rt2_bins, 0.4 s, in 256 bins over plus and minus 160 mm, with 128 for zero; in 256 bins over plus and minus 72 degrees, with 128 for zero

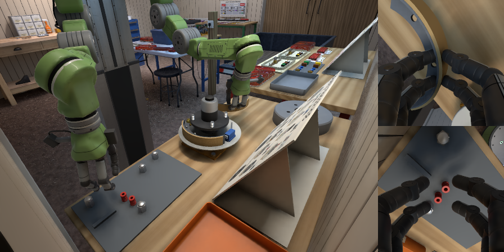R 438 -399 93, 0 0 -100, -71 71 0, 26, tips 18 -21 146, 18 21 147, -18 22 146, -18 -22 146. L 482 165 70, -25 23 -94, 69 -64 -34, 1, tips 19 7 146, 18 -10 146, -18 -10 146, -18 8 146. Base. Camera 828 -533 450, -55 65 -53, 78 63 -5

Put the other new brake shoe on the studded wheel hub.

0 128 128 128 128 128 128 202 128 128 128 128 128 128 128 128 128 128 128 128 128 129 151 129 128 180 255 128 128 128 128 128 128 128 128 128 128 128 128 128 128 128
